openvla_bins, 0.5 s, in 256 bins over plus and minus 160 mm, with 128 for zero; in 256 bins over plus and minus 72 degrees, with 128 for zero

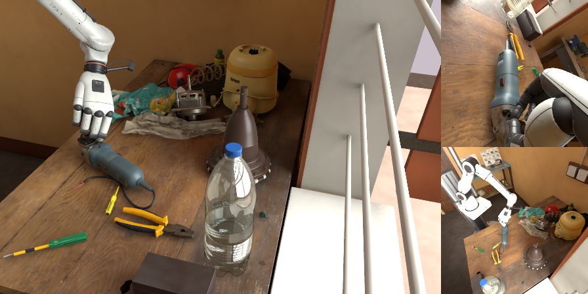R -378 -25 1232, -30 84 44, 35 53 -77, 0, tips 24 56 155, 26 78 158, 9 62 105, -14 57 94, -30 56 85. Base. Camera 1511, 3 -83 -56

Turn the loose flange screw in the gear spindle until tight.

128 128 129 125 190 170 0 129 129 126 129 123 126 129 128 121 128 128 122 129 129 123 128 128 128
